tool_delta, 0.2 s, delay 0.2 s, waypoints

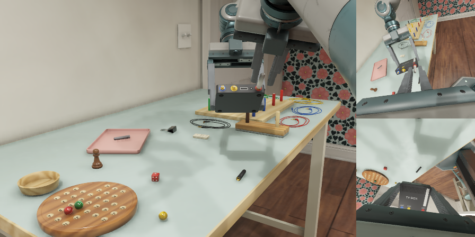R 132 162 727, -5 74 -67, 100 0 -8, 99. L 163 84 619, 6 66 75, 96 18 -23, 20. Camera 317, -1 26 97, 100 2 0

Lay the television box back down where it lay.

R500500499500500500481 L500500500500500594500
